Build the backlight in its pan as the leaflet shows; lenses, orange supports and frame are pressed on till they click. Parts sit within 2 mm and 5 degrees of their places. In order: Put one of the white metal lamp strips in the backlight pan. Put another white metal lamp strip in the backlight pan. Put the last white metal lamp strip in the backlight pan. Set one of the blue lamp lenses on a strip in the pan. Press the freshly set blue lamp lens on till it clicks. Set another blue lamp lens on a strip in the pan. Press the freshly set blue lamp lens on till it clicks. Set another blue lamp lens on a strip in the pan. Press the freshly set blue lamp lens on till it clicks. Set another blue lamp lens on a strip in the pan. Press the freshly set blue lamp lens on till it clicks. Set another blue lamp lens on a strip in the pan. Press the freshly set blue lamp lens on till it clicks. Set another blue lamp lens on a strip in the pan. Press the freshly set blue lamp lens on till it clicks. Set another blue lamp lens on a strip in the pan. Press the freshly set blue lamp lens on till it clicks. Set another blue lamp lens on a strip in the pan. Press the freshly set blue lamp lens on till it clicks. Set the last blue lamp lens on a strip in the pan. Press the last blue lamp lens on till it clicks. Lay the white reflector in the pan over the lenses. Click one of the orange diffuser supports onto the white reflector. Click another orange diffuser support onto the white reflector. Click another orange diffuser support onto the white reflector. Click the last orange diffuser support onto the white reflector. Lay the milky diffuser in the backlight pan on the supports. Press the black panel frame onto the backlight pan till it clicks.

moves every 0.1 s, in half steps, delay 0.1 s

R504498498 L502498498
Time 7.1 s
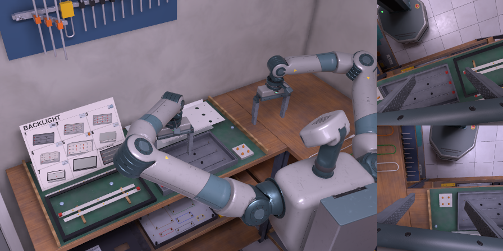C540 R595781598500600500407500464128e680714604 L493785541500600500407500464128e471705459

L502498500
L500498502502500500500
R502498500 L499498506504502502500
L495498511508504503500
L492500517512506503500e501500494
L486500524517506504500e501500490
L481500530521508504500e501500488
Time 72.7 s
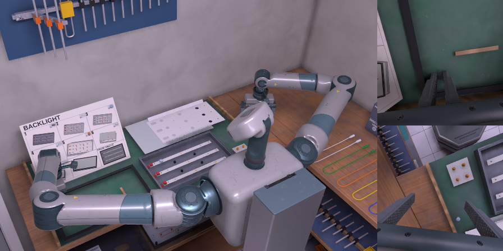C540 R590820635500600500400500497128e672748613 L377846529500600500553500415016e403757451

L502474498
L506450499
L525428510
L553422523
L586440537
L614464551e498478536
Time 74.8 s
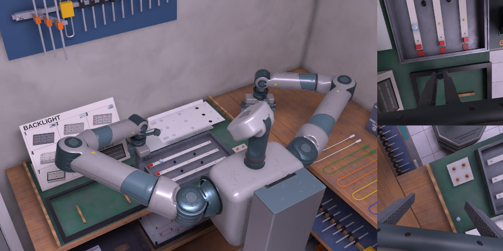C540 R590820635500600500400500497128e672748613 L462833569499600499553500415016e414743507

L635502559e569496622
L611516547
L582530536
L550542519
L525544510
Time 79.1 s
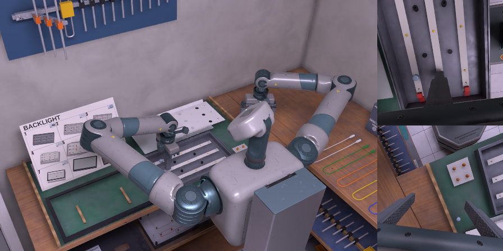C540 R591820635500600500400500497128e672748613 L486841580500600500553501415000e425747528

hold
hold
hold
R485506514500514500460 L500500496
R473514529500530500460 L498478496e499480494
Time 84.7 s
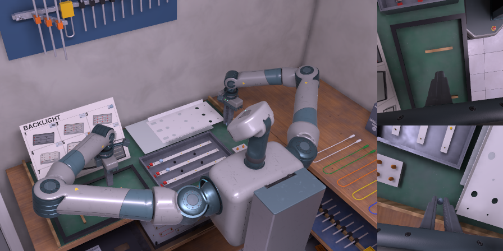C540 R553833648500600501433500574016e635746629 L429820535500600500553500415000e404745454

R389498397e403486514
R391498397e397486511
R393498396e392488507
R398502404e390490503
R415514420
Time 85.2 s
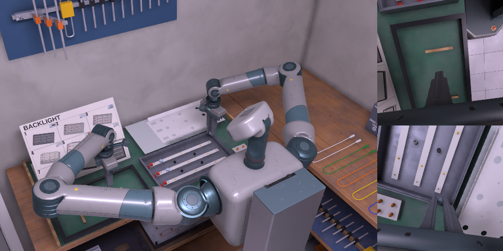C540 R533833631500600501433500574016e615743631 L429820535500600500553500415000e404746454

R440530442
R466542465
R484544482
R495532492
hold
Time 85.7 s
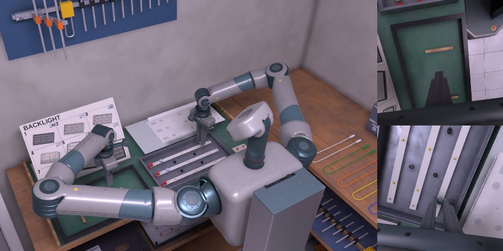C540 R525840623500600500433500574016e606746632 L429820535500600500553500415000e404746454

R502506498
hold
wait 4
R504498502
hold
hold
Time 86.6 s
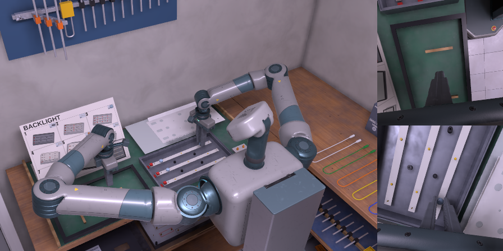C540 R525841623500600500433500574016e606747632 L429820535500600500553500415000e404746454

hold
hold
R500504498
R500508498
R500512498
R500512498
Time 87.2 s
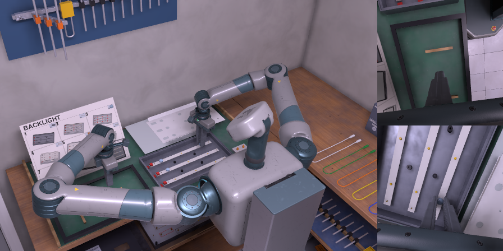C540 R525842623500600500433500574016e605747632 L429820535500600500553500415000e404746454

R502508500
R502504500500500500510
R502502500500500500507
hold
hold
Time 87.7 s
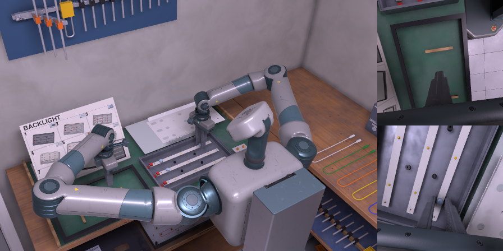C540 R525843623500600500433500574023e605748632 L429820535500600500553500415000e404746454

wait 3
R504486500
R504474500
R504474500
R502482498
hold
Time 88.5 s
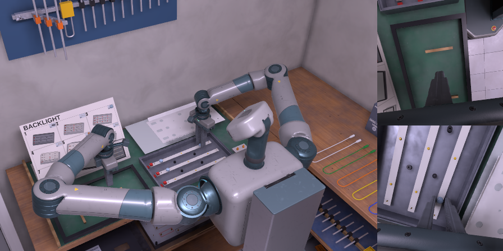C540 R525840623500600500433500574023e606746632 L429820535500600500553500415000e404746454

hold
hold
R504498500500500502477
hold
hold
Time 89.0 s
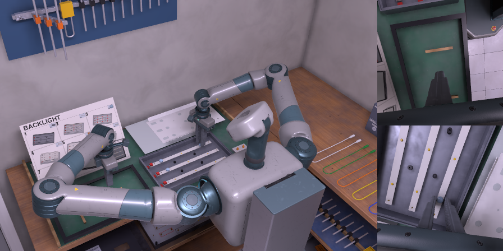C540 R525840623500600500433500574000e606746632 L429820535500600500553500415000e404746454

R502498500500500500500
R502502500
R502510498
R502518498
R502522498
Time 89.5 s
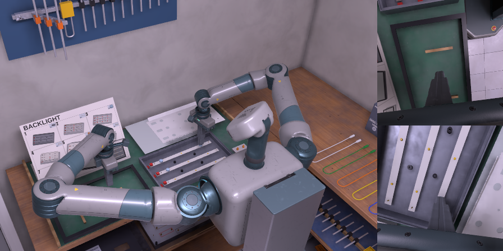C540 R525841623500600500433500574000e606747632 L429820535500600500553500415000e404746454

R502520500
hold
hold
hold
R502496500 L506500521500508500540
R504474504500498500500 L513500545500518500540
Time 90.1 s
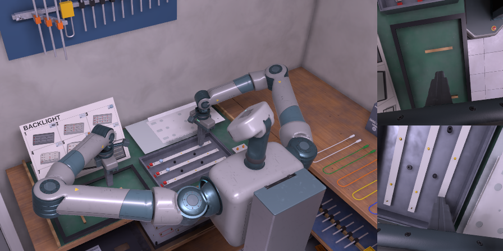C540 R525841623500600500433500574000e605747632 L429820536500600500552500415002e404745455

R507448525500484502500 L522500580502534500540
R511428553500466504500e528466495 L533500607502546500540
R517438591500442504500 L539502627504554500540e510480634
R520462619501424506540 L542504638504560500540e517482643
R522482638501410506540 L541506643504564500540
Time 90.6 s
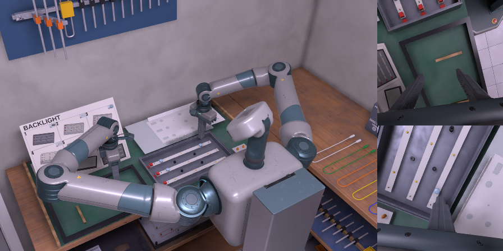C540 R526832632498600500420498560000e611744631 L434821553501600501529501404097e405742476

R523492644501404506540 L541504645506566499517
R525492646503402506540 L541504643506566499500
R527494642503402508540 L540504639506564499500
R524492640503404508540 L540504637506564499500
R524496640503404508533e466550505 L540504635506564499500e551514625
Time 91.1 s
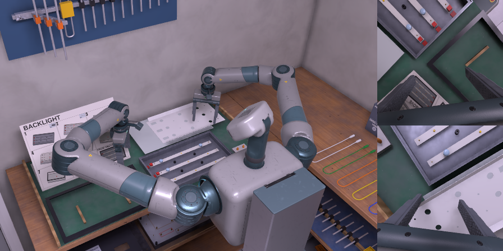C540 R530830660494600497400494500109e613750632 L441822581502600503485503401128e411743502

R521502629505414506500e452552505 L540504637506566499500e559516627
R519510609505426506500 L540506639506566499500
R514524577504448504500 L539504641506566499500
R509532545 L540504641506564499500
R504530520502486500500 L540504641506564499500
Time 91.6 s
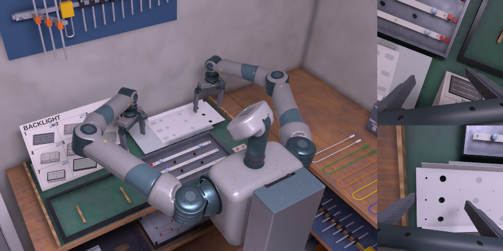C540 R534832683492600495413490451128e606758633 L449823608505600503444506417128e424746526

L540506639506562499500
L535512623506554501500
L528520602506544501500
L517534569506530501500
L508546537
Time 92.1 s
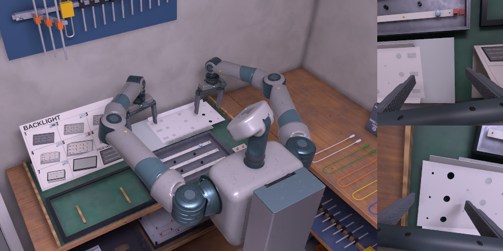C540 R534836685492600495415491448128e605760633 L456826633508600503418508444128e442754547

L501552514
L498552502
L500538500
L500522498
hold
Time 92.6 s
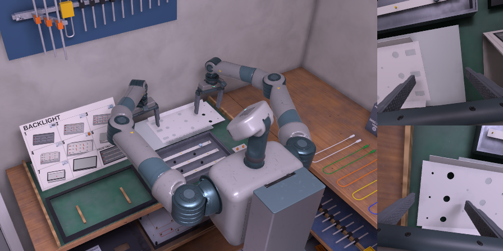C540 R534836685492600495415491448128e605760633 L456835637507600505415509448128e444759549

hold
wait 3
R500498496 L500498496
R497496494 L497498494
hold
hold
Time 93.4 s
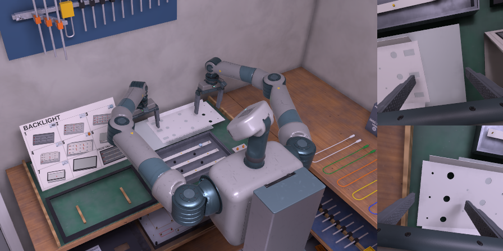C540 R534836684492600495415491448128e605760633 L456836637507600505415509448128e444759548

hold
hold
R497512494 L501510494
R495524492 L499524494
R495534492 L499534494
